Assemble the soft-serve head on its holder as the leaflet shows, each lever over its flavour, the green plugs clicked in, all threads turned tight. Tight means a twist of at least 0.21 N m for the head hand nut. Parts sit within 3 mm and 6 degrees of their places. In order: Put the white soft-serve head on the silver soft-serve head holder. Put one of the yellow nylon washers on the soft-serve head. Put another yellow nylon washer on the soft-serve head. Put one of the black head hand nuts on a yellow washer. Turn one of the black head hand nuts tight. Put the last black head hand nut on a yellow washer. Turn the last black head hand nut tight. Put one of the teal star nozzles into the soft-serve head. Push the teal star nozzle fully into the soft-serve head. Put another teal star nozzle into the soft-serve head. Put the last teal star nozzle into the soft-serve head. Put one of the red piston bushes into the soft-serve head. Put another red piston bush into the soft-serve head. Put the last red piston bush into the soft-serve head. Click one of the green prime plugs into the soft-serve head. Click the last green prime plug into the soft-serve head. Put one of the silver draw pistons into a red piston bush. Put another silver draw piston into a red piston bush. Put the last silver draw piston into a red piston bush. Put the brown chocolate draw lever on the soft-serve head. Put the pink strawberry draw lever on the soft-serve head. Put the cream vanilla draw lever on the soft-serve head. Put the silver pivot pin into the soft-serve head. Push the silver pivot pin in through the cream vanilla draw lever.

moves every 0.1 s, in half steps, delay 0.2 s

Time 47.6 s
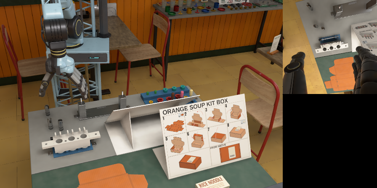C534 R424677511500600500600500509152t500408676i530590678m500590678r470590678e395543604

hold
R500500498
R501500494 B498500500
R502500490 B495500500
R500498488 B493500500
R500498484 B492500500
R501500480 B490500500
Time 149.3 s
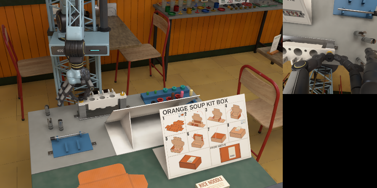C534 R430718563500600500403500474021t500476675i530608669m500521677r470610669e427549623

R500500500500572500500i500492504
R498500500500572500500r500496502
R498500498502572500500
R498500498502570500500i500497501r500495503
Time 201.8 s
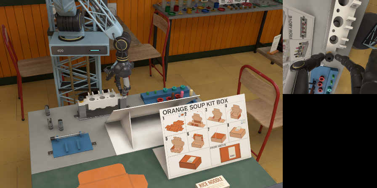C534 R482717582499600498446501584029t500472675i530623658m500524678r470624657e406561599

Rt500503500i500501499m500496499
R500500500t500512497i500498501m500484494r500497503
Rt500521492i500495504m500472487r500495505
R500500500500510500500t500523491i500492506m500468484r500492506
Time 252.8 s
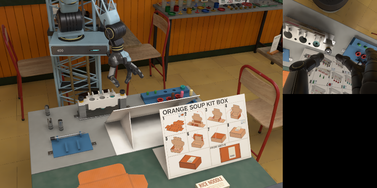C534 R487707587511599491581496559036t500469676i530617663m500528678r470616664e425545631

R592520547504520501500e570522495
R594522547504522501500e575526501
R596522547506522501500i500501499e576528506
R596520549506522501500e576530508
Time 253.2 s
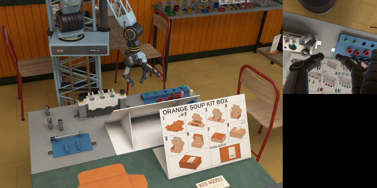C534 R507711597508599494589496546036t500469676i530624658m500528678r470625657e440550629

R596520549504522503500
R598520550504522503500
R598522548504520501500
R596522547504520501500
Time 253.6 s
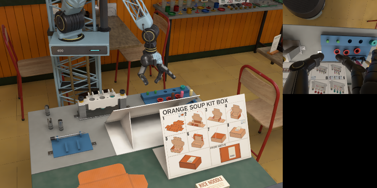C534 R528716608505600496596496529036t500469676i530625657m500528678r470625657e457557632

R596520549504522503500
R598520550502522502500
R598522550502522500500
R596520549504522501500
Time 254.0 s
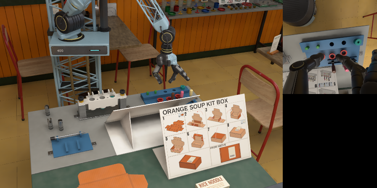C534 R549721618502600498599498513036t500469676i530625657m500528678r470625657e473566636

R592520547504522503500
R571524535502516502500
R541528521500508500500
R515522506
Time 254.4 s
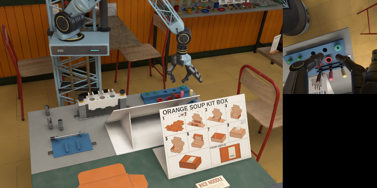C534 R569725629499600500600501496036t500469676i530625657m500528678r470625657e486577640

R502512500
R500504500500500498500
hold
R498500500
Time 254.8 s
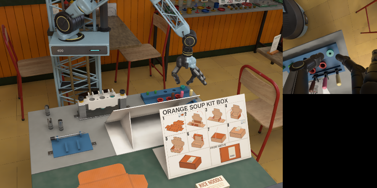C534 R573730630499600500600501494036t500469676i530625657m500528678r470625657e489580641

R498500500
hold
hold
R498514498
R499528496
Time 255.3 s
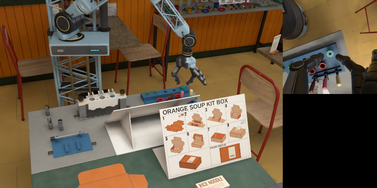C534 R573730630500600500600500494036t500469676i530625657m500528678r470625657e489580641

R501536496
R500530498
R500516500
hold
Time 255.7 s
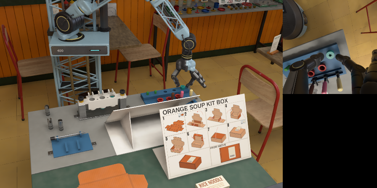C534 R573736630500600500600500494036t500469676i530625657m500528678r470625657e492584639

hold
Rt500504500m500496500
Rt500505500m500495500
Rt500505500m500495500
Rt500505500m500495500
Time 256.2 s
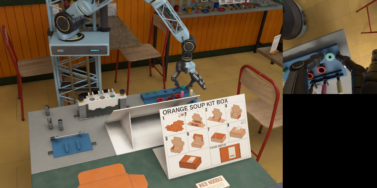C534 R573737630500600500600500494033t500471676i530625657m500527678r470625657e492584639

Rt500505500m500495500
Rt500501500m500498500
Rt500503499i500498502m500494498r500498502
Rt500506498i500493506m500490496r500494505
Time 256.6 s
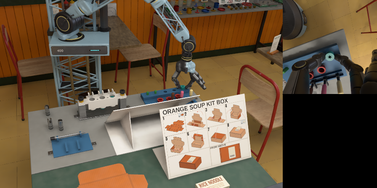C534 R573737630500600500600500494025t500475676i530625657m500523679r470625657e492584639

Rt500507497i500493506m500488495r500493506
Rt500507497i500492506m500489496r500492506
R498488500t500508497i500492506m500488496r500492506
R496466499i500492506r500492506
R481446493i500492505r500492505
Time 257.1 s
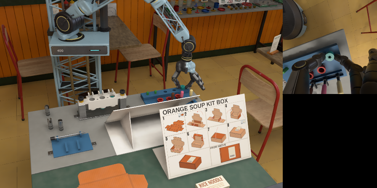C534 R573737630500600500600500494023t500475675i530616664m500522678r470616664e491584639

R455434479i500492505r500492505
R432434467500502500500i500492505r500492505
R421440463i500492505r500492505
R417446463i500492505r500493504
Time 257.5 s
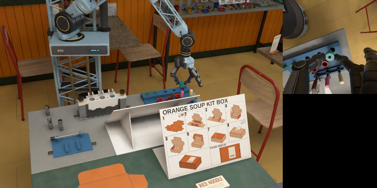C534 R566725627500600500600500494023t500475675i530607670m500522678r470607670e482573639

R415448461
R413450458
R411456458i500499500r500498501
R409462458
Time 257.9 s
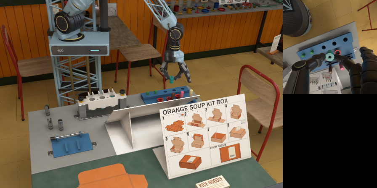C534 R549713618501600500600499493023t500475675i530598675m500522678r470599675e466560637

R407468457
R406474455i500498500r500498500
R406480455500500500500
R406484455i500497501r500498501
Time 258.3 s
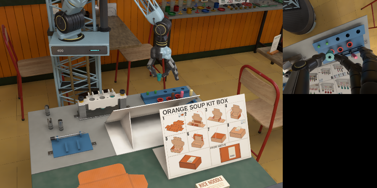C534 R529706609501600500600499493023t500475675i530598675m500522678r470598675e450552636

R404488455
R404492455
R404496455
R404498455500500500500
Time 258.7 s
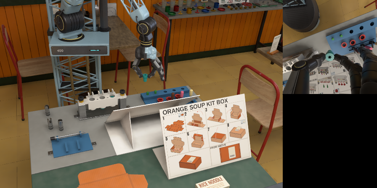C534 R509703599502600500600498493023t500475675i530594676m500522678r470596676e437546636

R404500455
R402502454
R404504455
R404506455500500500500
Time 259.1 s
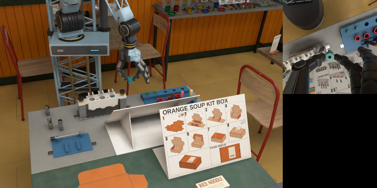C534 R488702589502600500600498494023t500475675i530594676m500522678r470595676e426543635

R404506455
R403506457
R404504455
R408508455
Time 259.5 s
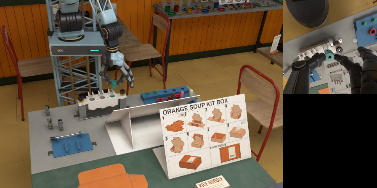C534 R467704579503600500600497494023t500475675i530594676m500522678r470595676e417542632

R411512458498500500500
R430526467
R458544481
R483550491e514522460
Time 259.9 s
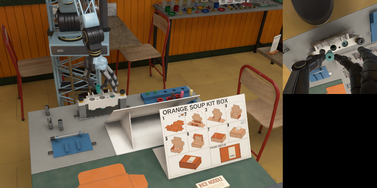C534 R447706570503600500600497494023t500475675i530594676m500522678r470595676e409543628

R494544497e519520467
R500530502
R500516500
R500506500
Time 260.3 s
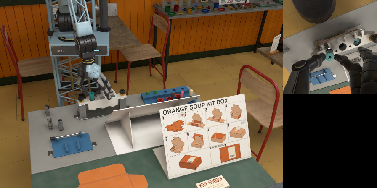C534 R443716568503600500600497494023t500475675i530594676m500522678r470595676e412547620

R500502500
hold
hold
hold
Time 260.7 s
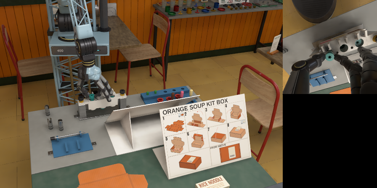C534 R444717568503600500600497494023t500475675i530594676m500522678r470595676e412548620

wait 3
R500500502
R500502502502500500500
R500506502
R498510500
R498510500
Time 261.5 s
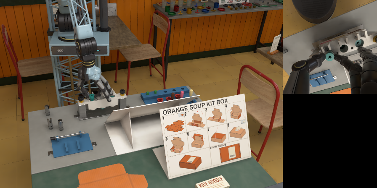C534 R443718568503600501600497494023t500475675i530594676m500522678r470595676e412548619

R500510500
R500500500
hold
hold
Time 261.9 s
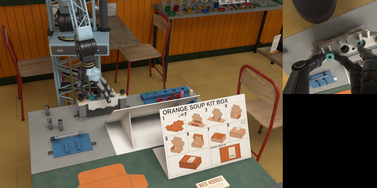C534 R443719568502600501600498494023t500476675i530594676m500522678r470595676e413549618

hold
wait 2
Rt500506499m500491498
Rt500502499m500497499
Rt500499500m500500499
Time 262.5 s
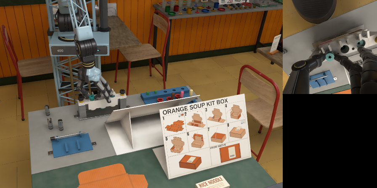C534 R443719568502600501600498494023t500476675i530594676m500522678r470595676e413549618

Rm500500499
Rt500499500m500500499
R500500500t500498500m500501500
Rt500496500m500503500
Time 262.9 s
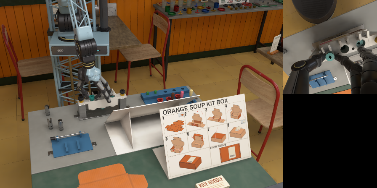C534 R443719568502600501600498494026t500475675i530594676m500524678r470595676e413549618

Rt500496500m500503500
Rt500496500m500502500
Rt500497500
hold
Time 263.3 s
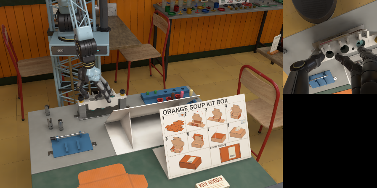C534 R443719568503600501600498494033t500471675i530594676m500527678r470595676e413549618

Rt500498500
Rt500499500
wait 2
R502476500500502500500
R508454503500504500500t500497500i500509496m500503500r500508496
R525446510500516502500i500519489m500505500r500517490
R544454515502528502500i500520489r500521487
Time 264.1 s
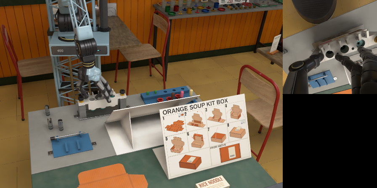C534 R444715568503600500600497493034t500469675i530594676m500527678r470596676e412546622

R556464517502534502500i500519488r500519487
R556472519502536500500i500513490r500513490
R556478519502536500500r500508493
R558482519502536502500i500505496
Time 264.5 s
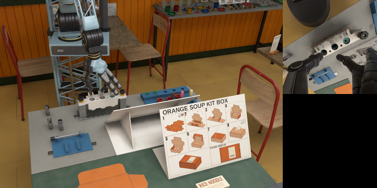C534 R453706571501600500596499472042t500467675i530619662m500531678r470618662e417543631

R558484519500536502500
R556488519500536500500
R556496519500536500500i500504496r500501499
R556502519500536500500
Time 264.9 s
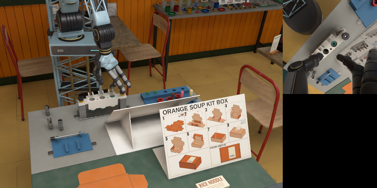C534 R466702576500600500585500447042t500466675i530621660m500532678r470624657e423542635

R558506517500536500500i500503497
R556508519500536500500i500505496
R556512519500536500500
R558516519500536500500i500503497
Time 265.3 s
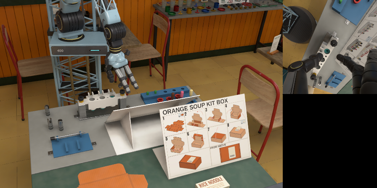C534 R478703580500600500567500426042t500466675i530621660m500532678r470625657e431544636

R558518519500536500500
R556520519500536500500
R556522519500534500500
R556524519500534500500
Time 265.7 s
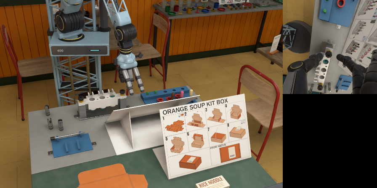C534 R490706584499600500544500410042t500466675i530625657m500532678r470625657e441547636

R556526519500536498500
R556528519500536498500
R556530519500536500500
R558530519498536500500
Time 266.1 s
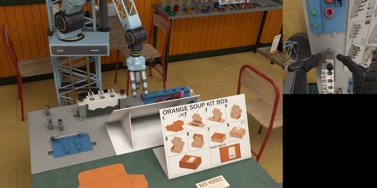C534 R502712588499600501518501402042t500466675i530625657m500532678r470625657e451552637

R558530519498536500500
R556530519500536498500
R556532519500536498500
R556530519500536500500
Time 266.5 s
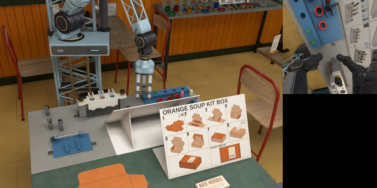C534 R515719592499600500490500400042t500466675i530625657m500532678r470625657e463558639

R556530519498536500500
R556532519498534500500
R556530517500534500500
R552530516500534498500e549534524
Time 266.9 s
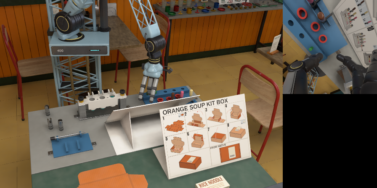C534 R527725596499600500464500407042t500466675i530625657m500532678r470625657e475565643

R537532512498524498500e540530518
R519530509498512500500
R508520503
R502510500
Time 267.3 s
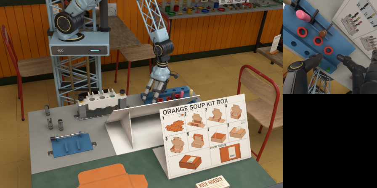C534 R536732600499600500445500416042t500466675i530625657m500532678r470625657e484572646

R498504500500500498500
hold
hold
hold
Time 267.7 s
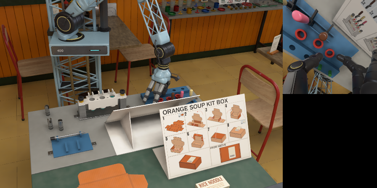C534 R537735600500600500444500417042t500466675i530625657m500532678r470625657e484573646

hold
R500514502
R497528504
R497536504
R498530500
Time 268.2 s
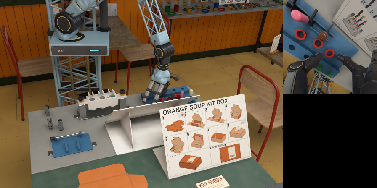C534 R537737600500600500444500417042t500466675i530625657m500532678r470625657e486574645

R498518500
hold
Rt500500501
Rm500499501
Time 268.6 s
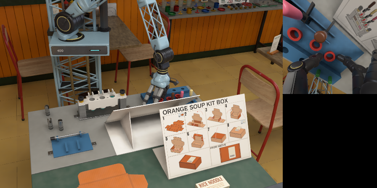C534 R536742600500600500444500417042t500466675i530625657m500531677r470625657e487577644

Rt500504501m500496501
Rt500505500
Rt500505500m500495500
Rt500506500m500494500
Rt500505500
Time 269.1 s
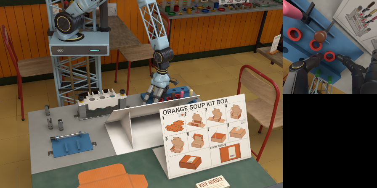C534 R536742600500600500444500417037t500470676i530625657m500529678r470625657e487577644

Rt500501499m500498499
Rt500503499i500497503m500493498r500497503
Rt500506497i500493506m500489496r500494505
Rt500507498i500493506m500487497r500493506
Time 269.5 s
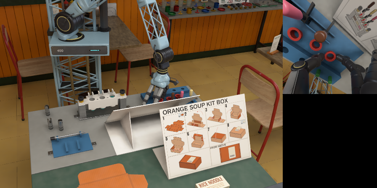C534 R536742600500600500444500417032t500472676i530625657m500527678r470624657e487577644

R500498500t500508498i500492506m500488497r500492506
R500480500i500492506r500492506
R496456499i500492506r500492506
R484430496500502500500i500492505r500492505
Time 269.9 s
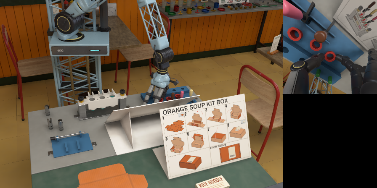C534 R537741600500600500444500417030t500473676i530615665m500526678r470615664e487576644

R469416491500506500500i500492505r500492505
R450416484500512500500i500492505r500492505
R435424478502514500500i500492505r500492505
R427432475502516502500i500492504r500492504
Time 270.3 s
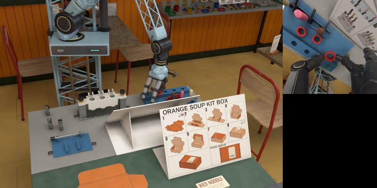C534 R530724598501600500440500420030t500473676i530606671m500526678r470606671e476564648

R423436474502518502500i500495502r500493503
R419446473500518502500i500497501r500495502
R412456470500518502500i500496501r500496502
R406470469500520502500
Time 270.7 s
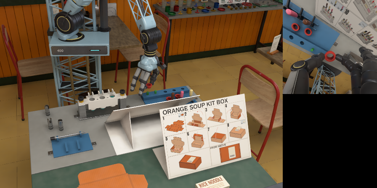C534 R514710592500600500431500428030t500473676i530598675m500526678r470597675e463554650

R404480469502522500500
R404492469502522500500
R402500467500522502500
R404506467500522502500
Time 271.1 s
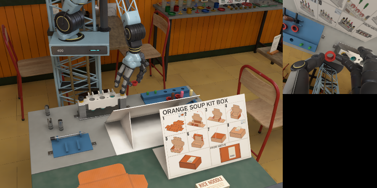C534 R493706586501600501420501440030t500473676i530594676m500526678r470594676e452548649

R404510467500522502500
R402512467500522502500
R404514469500520502500
R411524472500520502500
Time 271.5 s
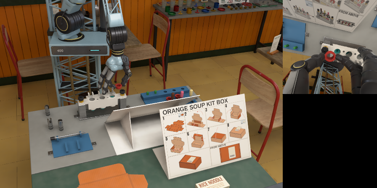C534 R473707578500600500411501454030t500473676i530594676m500526678r470594677e445546644

R423534476500518500500
R452536482500510500500
R479532493500504502500
R496522499
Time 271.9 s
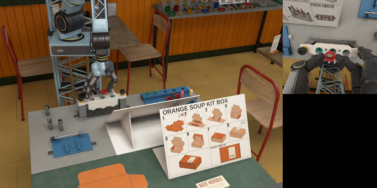C534 R457714573501600501406501465030t500473676i530594676m500526678r470594677e443548636

R502512502
hold
hold
R500500500
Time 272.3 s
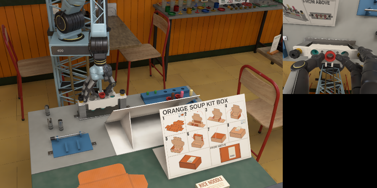C534 R456717573500600501406500465030t500473676i530594676m500526678r470594677e444550634

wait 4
R500500502
R499502506498500500500
R499504506
R499508504
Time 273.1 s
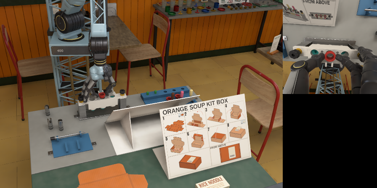C534 R456717573500600500406500465030t500473676i530594676m500526678r470594677e444550634

R500512500
R500512500
R500500500
hold
